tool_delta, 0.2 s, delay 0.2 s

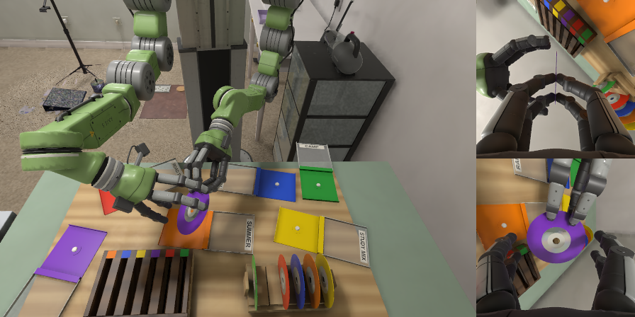R -105 472 280, 71 70 4, 70 -70 -15, 123, tips 18 -69 147, 18 69 147, -18 69 147, -18 -69 147. L -72 476 328, -27 30 -92, 70 71 3, 0, tips 18 6 146, 18 -6 146, -18 -6 146, -18 6 146. Base. Camera 662, 3 75 67, 100 -4 0

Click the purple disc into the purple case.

R499502523500501500489t500506500i500495500m500495500r500505500 L500500500t500490496i500514493m500515493r500486493 B500500500
